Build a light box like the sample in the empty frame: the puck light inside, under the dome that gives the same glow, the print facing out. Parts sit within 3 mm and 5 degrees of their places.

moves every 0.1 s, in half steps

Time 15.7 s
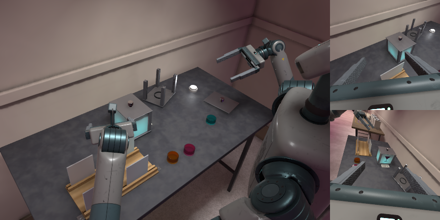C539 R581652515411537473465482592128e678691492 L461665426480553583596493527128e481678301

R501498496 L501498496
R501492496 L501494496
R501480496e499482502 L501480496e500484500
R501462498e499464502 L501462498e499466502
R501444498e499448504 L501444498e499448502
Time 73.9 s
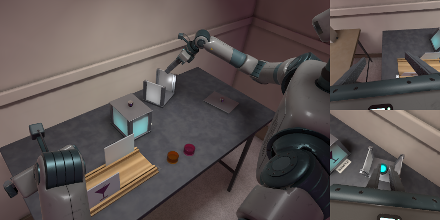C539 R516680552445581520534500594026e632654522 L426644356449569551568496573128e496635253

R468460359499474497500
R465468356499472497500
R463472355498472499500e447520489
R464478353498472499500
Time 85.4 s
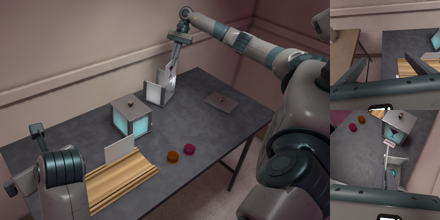C539 R521671551477585453411500545003e605625532 L426644356449569551568496573128e496635253

R501554498
R501566498
R501576498
R501578496
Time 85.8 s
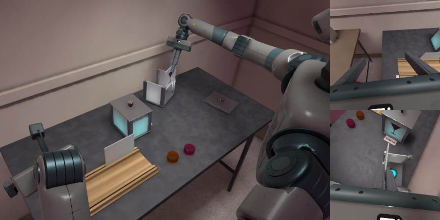C539 R521682551477585453411500545003e605629531 L426644356449569551568496573128e496635253

R501580496
R501578498
R501570498
R501558498
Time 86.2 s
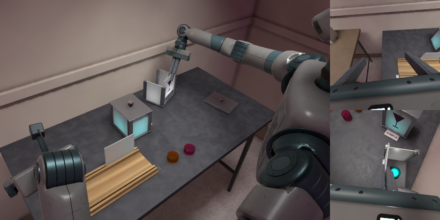C539 R521695551477585453411500545003e603634529 L426644356449569551568496573128e496635253

R501542498
R501528498
hold
hold
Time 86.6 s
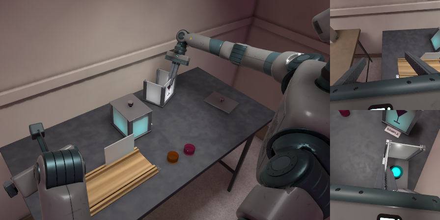C539 R521701551477585454411500545003e602637528 L426644356449569551568496573128e496635253

hold
hold
R501498498500500500523
hold
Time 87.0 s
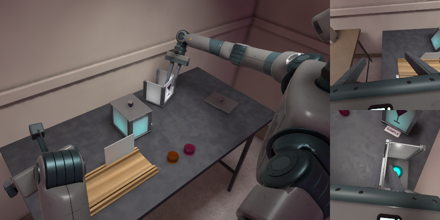C539 R521702551477586454411500545026e602637528 L426644356449569551568496573128e496635253

hold
hold
hold
hold
hold
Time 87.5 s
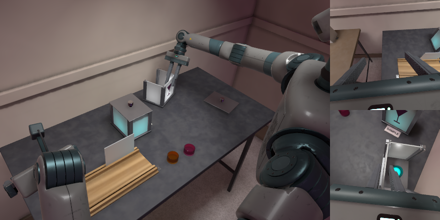C539 R521702551477586454411500545026e602637528 L426644356449569551568496573128e496635253

R504486501
R506470502
R503442497500502500500
R499422483499504502500
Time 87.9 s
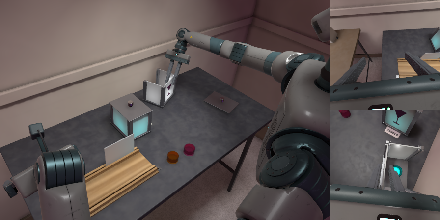C539 R521698551477586454411500545026e603635528 L426644356449569551568496573128e496635253

R483420448499506502500
R469430410497510501500
R458448383496512501500
R453462369495512503500
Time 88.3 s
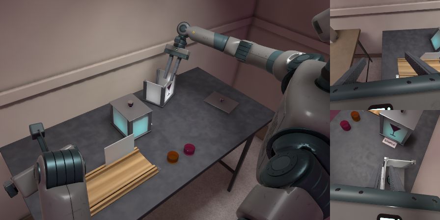C539 R517686540474585455413500550026e610634530 L426644356449569551568496573128e496635253

R451472366495512503500
R450478364495512503500
R448482363495514503500
R449484361495514503510
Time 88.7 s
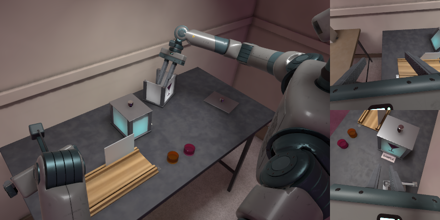C539 R508682518470584455417500556026e611636529 L426644356449569551568496573128e496635253

R449488361495514503500
R448488363497512503500
R448490363496512505500
R448492365496512505500e447536474
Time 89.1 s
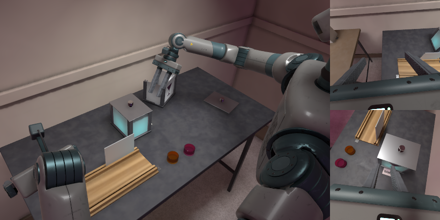C539 R499681495465583457422500562036e606640527 L426644356449569551568496573128e496635253

R448494365494512504500e441542468
R448498365495512503500
R448500365497514503500
R448504365497514503500
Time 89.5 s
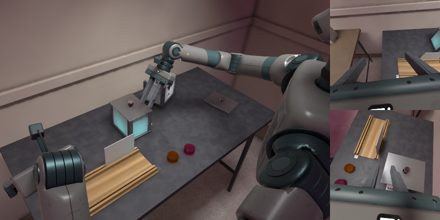C539 R490680472461582457427500568036e596647522 L426644356449569551568496573128e496635253

R449508367497512503500
R448516369497512503500
R449526380497510503500
R455536395499510504500
